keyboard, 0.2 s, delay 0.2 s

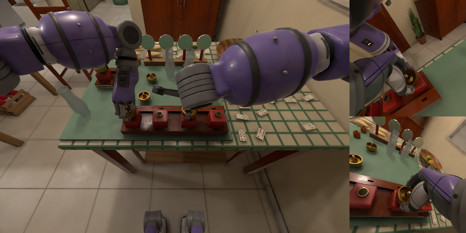R 56 361 279, -3 100 0, 35 2 94, 46, tips 15 15 124, 23 76 125, 6 74 125, -10 43 56. L -164 361 278, -4 100 -1, 8 1 100, 45, tips 13 -17 124, 24 -78 125, 7 -77 125, -10 -43 56. Base. Head 0 56. Camera 483, 0 82 57, 100 0 0

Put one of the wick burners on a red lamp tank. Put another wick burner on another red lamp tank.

R> r1 q3 z5 thumb 0 -2 0 index 0 2 0 middle 0 1 0 L> r1 w1 q3 z5 thumb 0 3 0 index 0 -2 0 middle 1 -1 0
